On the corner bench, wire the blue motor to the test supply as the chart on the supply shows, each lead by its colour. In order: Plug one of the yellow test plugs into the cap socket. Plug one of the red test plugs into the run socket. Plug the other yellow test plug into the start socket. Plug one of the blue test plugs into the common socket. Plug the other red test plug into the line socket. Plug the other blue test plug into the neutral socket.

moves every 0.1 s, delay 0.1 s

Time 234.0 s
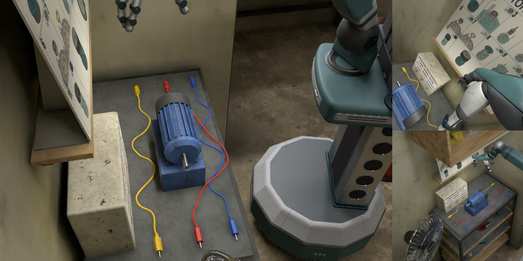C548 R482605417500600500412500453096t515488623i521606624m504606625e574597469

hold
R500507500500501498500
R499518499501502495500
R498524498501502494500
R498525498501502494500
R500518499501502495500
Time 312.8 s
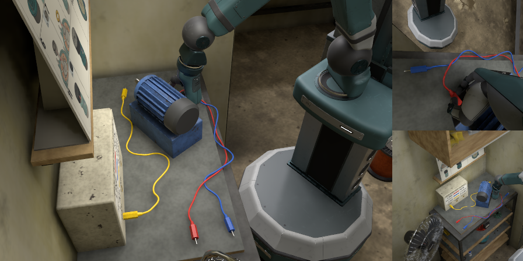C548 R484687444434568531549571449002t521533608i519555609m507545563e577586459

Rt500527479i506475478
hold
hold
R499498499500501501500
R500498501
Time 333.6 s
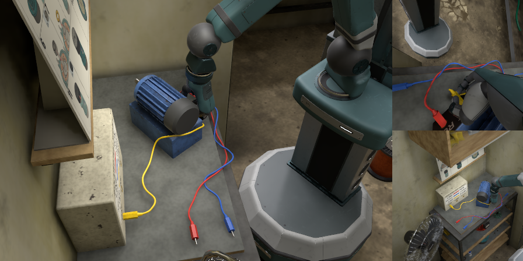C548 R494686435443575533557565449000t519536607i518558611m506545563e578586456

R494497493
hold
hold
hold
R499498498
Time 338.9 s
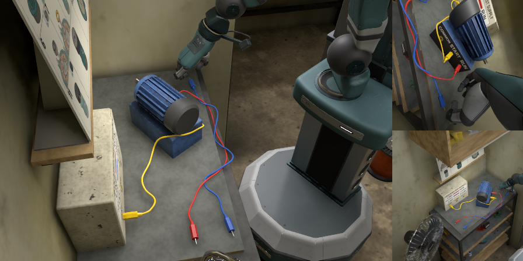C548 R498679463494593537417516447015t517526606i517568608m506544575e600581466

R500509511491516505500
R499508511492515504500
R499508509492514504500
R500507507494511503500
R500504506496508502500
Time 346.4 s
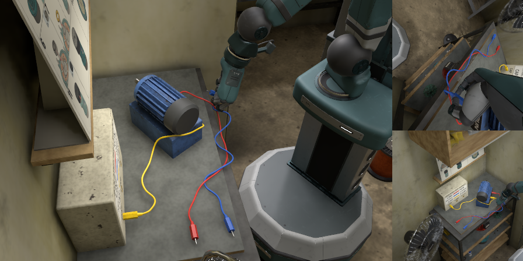C548 R514682441460578548491549413002t519534607i519556609m507545561e606581467

R505503486506482498500
R506502486505482498500
R506502486505483498500t498508495i503485490m500500501
R505502487505483499500
R505502487505482499500t499511493i504483488
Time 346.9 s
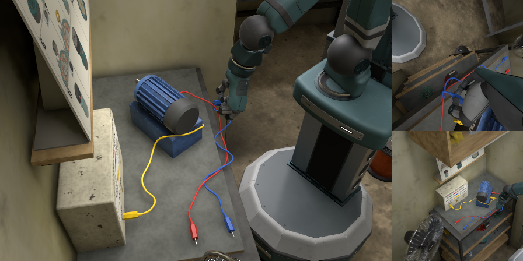C548 R516683434447574542520559421002t518534607i519556609m507545562e603581465

R505503487505482498500t501513491i504481485
R505503487505482498500t501516489i505479482
R505502488505483498500t502519487i506477480
R504501489504486499500t502521485i506475477
R503501492502490499500t502522484i506474476
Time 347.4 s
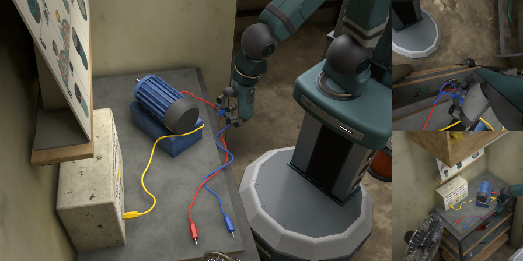C548 R518684427437572529546565440002t517534607i519556609m507545562e601581464

R502501495501494499500
Rt502520486i506475478
Rt501517489i505477481m500501499
R500500499500500500500t500513491i504480484m500501498
Rt500508494i504484488
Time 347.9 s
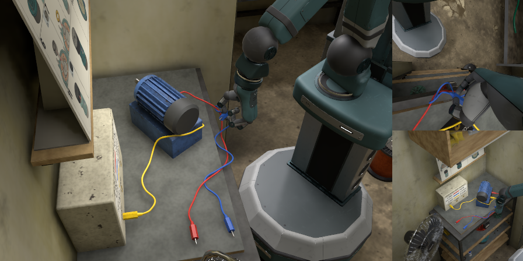C548 R518684425435572526551566445001t517534607i519556609m507545562e600581463

Rt499507495i503485489
Rm500500501
R498501502501502497500
R496503505503505494500
R492505508504508491500
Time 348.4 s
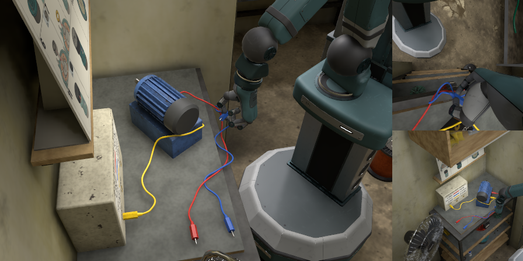C548 R518684425436572527551566445002t517534607i519556609m507546561e599581463

R490505509506509489500
R489505509506509488500
R489505509506509489500
R490504507504506492500
R489503504502503495500
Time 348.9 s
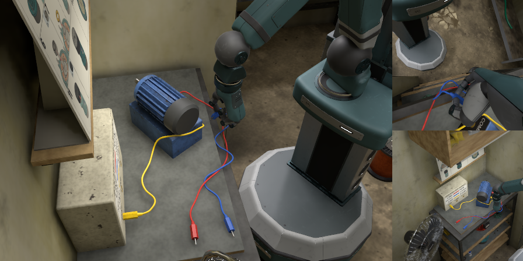C548 R514687430456579542555561443002t517534607i519556609m507546562e587583457

R488502500
R486502497500501500500
R487500494
R488499492
R493499494
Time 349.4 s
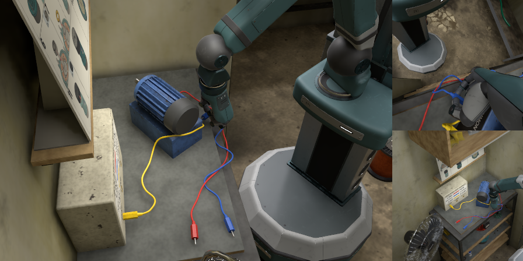C548 R508688430461580545555560442002t517534607i519556609m507546562e579586454

hold
hold
hold
R498500497
R497500496499500501500
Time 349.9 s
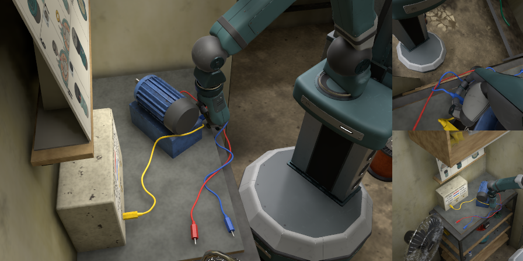C548 R506688429461580545555560442002t517534607i519556609m507546562e578586453

R496500495
R496500496
R497500497499499502500
R499499498498497503500
R501497498497496505500t500510493i504482486m500499501
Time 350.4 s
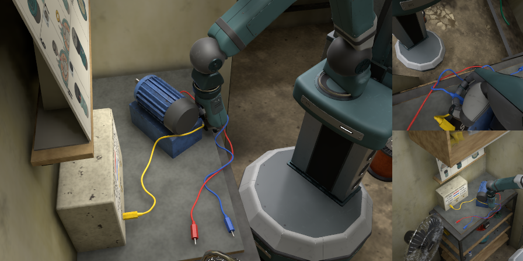C548 R504688427459580544554560442002t517534607i519556609m507546562e577587453

R501497497497495506500t500513492i504480484
R500497496497495506500t501516490i505478481
R500496496498496505500t501518488i506476479
R499497497498497504500t501521486i506475477
Rt501522484i506474475
